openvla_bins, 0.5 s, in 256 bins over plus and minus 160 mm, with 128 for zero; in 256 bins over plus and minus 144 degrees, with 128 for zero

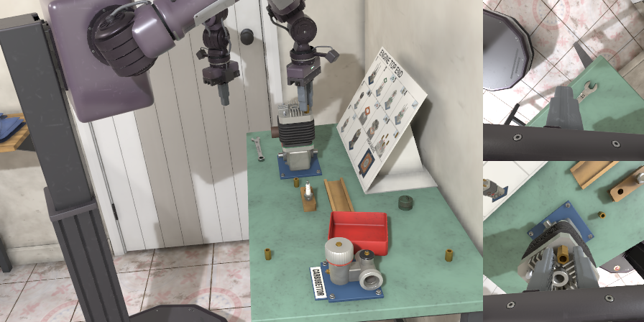R 177 -155 1421, 11 88 46, -52 45 -72, 23. L -53 -192 1667, 11 88 47, 78 -37 51, 0. Base. Camera 755, -11 -88 -47

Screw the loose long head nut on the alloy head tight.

128 128 128 130 142 136 0 128 128 128 128 128 128 1 128 128 128
